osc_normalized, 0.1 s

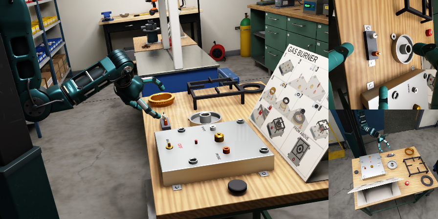R 406 -166 117, 63 -32 -71, -9 -94 34, 110, tips 0 -64 153, 55 32 152, -55 32 152. Base. Camera -543 -679 523, 83 41 -37, 40 -91 -11

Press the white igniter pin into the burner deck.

[0.000, 0.000, 0.000, 0.000, 0.000, 0.000, -0.49, 0.000, 0.000, 0.000, 0.000, 0.000, 0.000, 0.000, 0.000, 0.000, 0.152, 0.000, 0.000]
